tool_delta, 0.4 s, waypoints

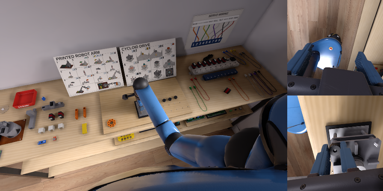R -15 776 423, 0 100 0, -34 0 94, 24. L -548 746 -140, -1 100 0, -18 0 98, 94. Base. Head -15 57. Camera 1758, 0 84 55, 100 0 0

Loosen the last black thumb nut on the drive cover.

R500500500500500390476 L500500500 B500500500
